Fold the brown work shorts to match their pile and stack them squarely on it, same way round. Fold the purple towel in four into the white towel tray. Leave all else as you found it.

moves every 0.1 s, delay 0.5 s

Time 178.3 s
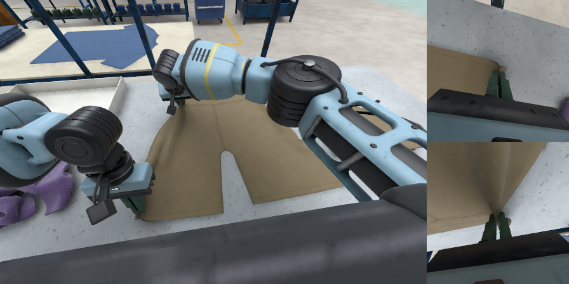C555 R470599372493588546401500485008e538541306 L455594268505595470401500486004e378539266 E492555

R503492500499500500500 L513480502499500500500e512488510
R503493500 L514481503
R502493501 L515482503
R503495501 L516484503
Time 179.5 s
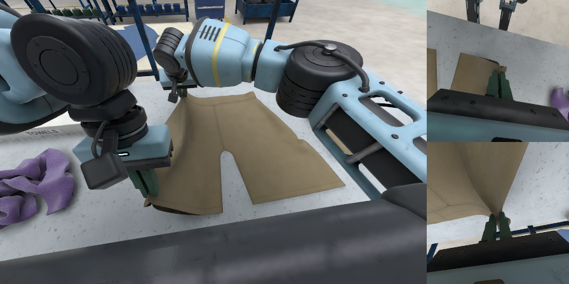C555 R473589373492589544401498486008e542536308 L471569271505594467401500486004e392524276 E492555

R503497500500500501500 L518493503
R501498500500500501500 L513496502
L506498501
hold
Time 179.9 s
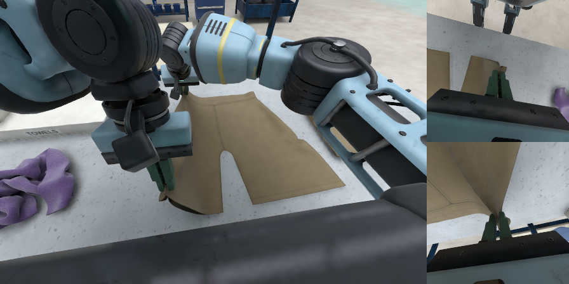C555 R475587373490590543401496486008e544535308 L480564273505594467401500486004e401521281 E492555

L500500500
L500500500499500500500
hold
hold
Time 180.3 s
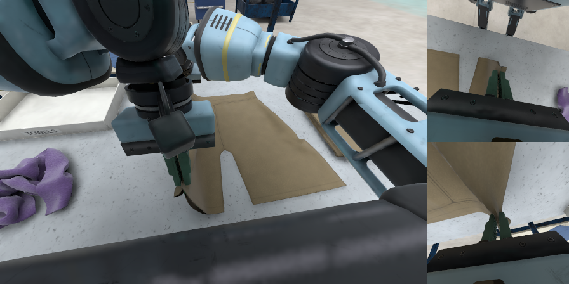C555 R476585373489590543401495486008e546534309 L487561274505594467401500486004e408517283 E492555

hold
hold
hold
R500500500500500501500 L502496501
R500499500 L504491502
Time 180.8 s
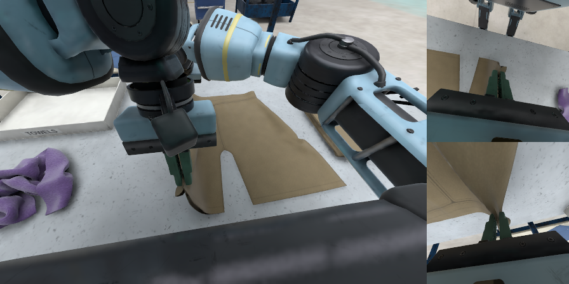C555 R476585373489590543401495486008e546534309 L487561274505594466401500486004e409517283 E492555

R501499500500500501500 L507486504
R501498500499500501500e502497500 L509483504
R501499501499500502500e503495500 L509482505
R501499501e504498500 L509482505
R501499500500500501500 L507486504
L505490502
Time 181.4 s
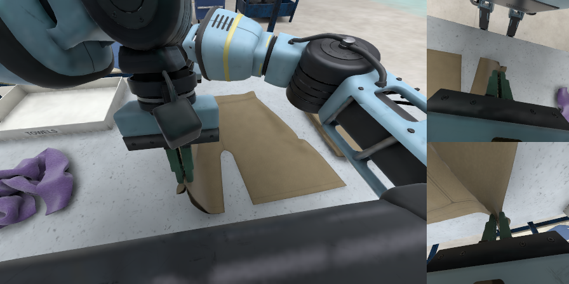C555 R476585373488590543401494486008e547534309 L488558274505594466401500486004e410516283 E492555

L502495501
hold
hold
hold
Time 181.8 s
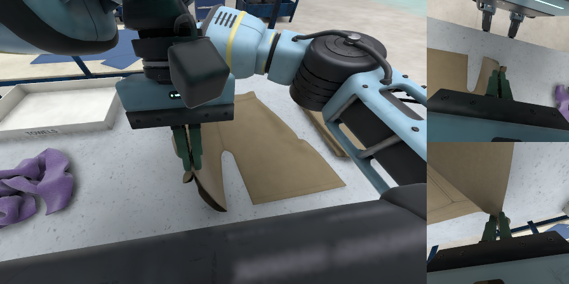C555 R476585373486590542401491486008e548533309 L492550276505594466401500486004e414512284 E492555

B500497500
B500493500
B499487500
B499481500
B500476500
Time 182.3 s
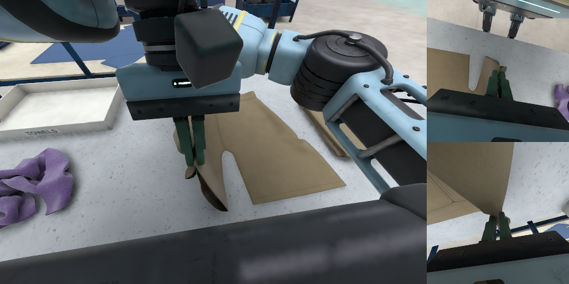C555 R476585373486590542401491486008e548533309 L493549277505594466401500486004e416511284 E492555

B500473500
B500470501
B500467501
B499464500
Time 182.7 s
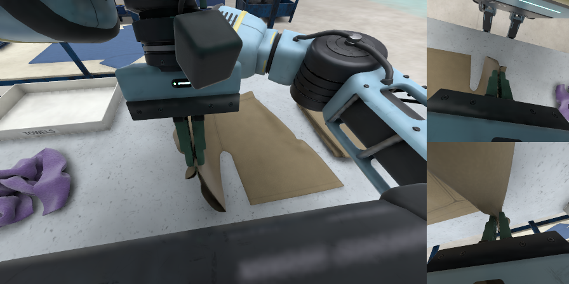C555 R476585373486590542401491486008e549533309 L493549277505594466401500486004e416511284 E492555

B499464500
B500464500
B500465500
B500467500
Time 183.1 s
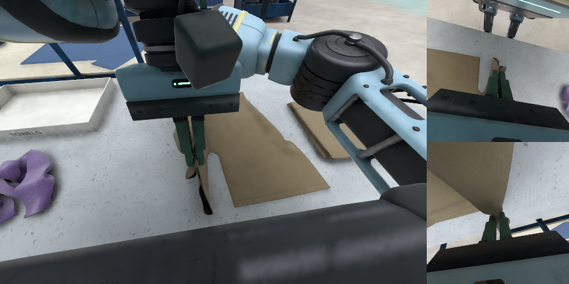C555 R476585373486590542401491486008e548533309 L493549277505594466401500486004e416511284 E492555

B499470500
B499473500
B500477500
B500482501
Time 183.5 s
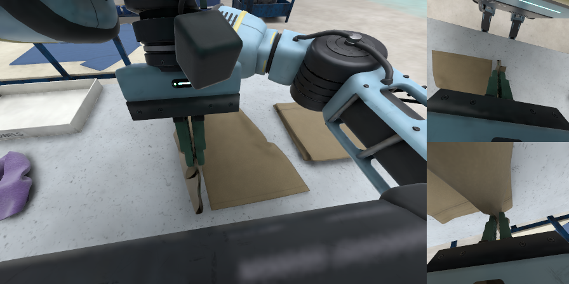C555 R476585373486590542401491486008e548533309 L493549277505594466401500486004e415511284 E492555

B500488501
B500494500
hold
hold
